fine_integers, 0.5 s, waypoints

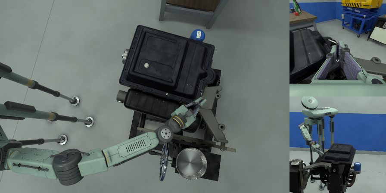R 513 830 1011, -9 94 -32, 100 9 0, 4. Camera 476 552 1885, -14 9 -99, 56 83 0
51334,83012,101095,-13707,-14967,-9756,382

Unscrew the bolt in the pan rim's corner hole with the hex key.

51318,83087,101902,-13093,-15290,-9345,0
